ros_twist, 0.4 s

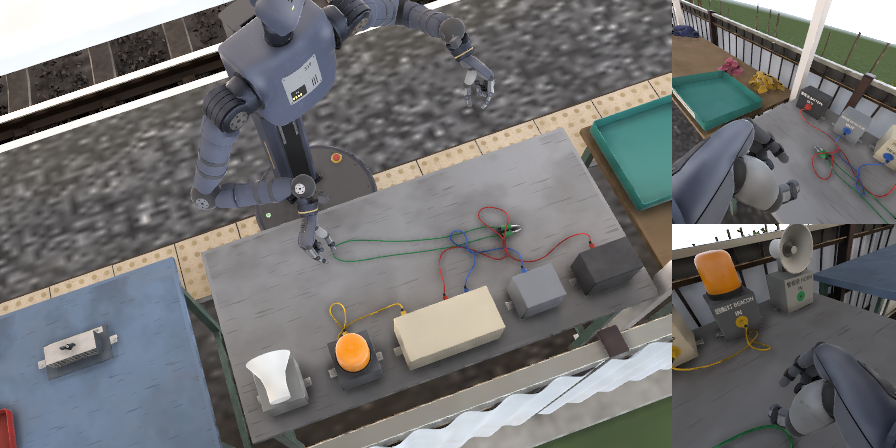R 463 -253 72, 67 18 -72, 26 -97 0, 13, tips 15 27 124, 15 66 125, 7 44 74, -10 41 66, -21 39 60. L 478 344 263, 43 -61 -67, -81 -58 0, 13, tips 15 -27 124, 15 -67 125, 7 -44 74, -10 -40 66, -21 -39 60. Base. Camera 1123 -604 1930, -35 21 -91, 67 74 -9

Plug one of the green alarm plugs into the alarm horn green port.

right_twist: {linear: {x: -0.019, y: 0.031, z: -0.055}, angular: {x: 0.00, y: -0.01, z: 0.22}}
right_gripper: {position: 0.013}
right_thumb: {thumb_x: 0.000, thumb_y: 0.000, thumb_z: 0.000}
right_index: {index_x: 0.000, index_y: 0.000, index_z: 0.000}
right_middle: {middle_x: 0.000, middle_y: 0.000, middle_z: 0.000}
right_ring: {ring_x: 0.000, ring_y: 0.000, ring_z: 0.000}
right_little: {little_x: 0.000, little_y: 0.000, little_z: 0.000}
left_twist: {linear: {x: 0.000, y: 0.000, z: 0.000}, angular: {x: 0.00, y: 0.00, z: 0.00}}
left_gripper: {position: 0.013}
left_thumb: {thumb_x: 0.000, thumb_y: 0.000, thumb_z: 0.000}
left_index: {index_x: 0.000, index_y: 0.000, index_z: 0.000}
left_middle: {middle_x: 0.000, middle_y: 0.000, middle_z: 0.000}
left_ring: {ring_x: 0.000, ring_y: 0.000, ring_z: 0.000}
left_little: {little_x: 0.000, little_y: 0.000, little_z: 0.000}
cmd_vel: {linear: {x: 0.000, y: 0.000}, angular: {z: 0.000}}
